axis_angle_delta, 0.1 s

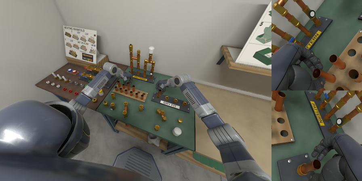R 594 20 888, -4 1 -100, 71 70 -2, 30, tips 15 24 124, 24 69 125, 6 70 125, -10 40 63, -22 40 57. L 566 282 896, 0 0 -100, -93 38 0, 15, tips 16 -31 123, 24 -61 125, 6 -61 125, -10 -40 61, -21 -39 55. Base. Head 22 51. Camera 105 30 1445, 59 24 -78, 37 -93 0

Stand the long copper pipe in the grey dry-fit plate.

right position: 0.0 0.0 1.0; gripper: 3.0; thumb: 0.0 0.0 0.0; index: 0.0 0.0 0.0; middle: 0.0 0.0 0.0; ring: 0.0 0.0 0.1; little: 0.0 0.0 0.1
left position: 0.1 0.0 0.8; gripper: 0.0; thumb: 0.0 -1.2 -0.4; index: -0.1 0.5 -0.2; middle: 0.0 0.8 -0.3; ring: 0.0 0.0 -0.3; little: 0.0 0.0 -0.2
base: 0.0 0.0 0.0
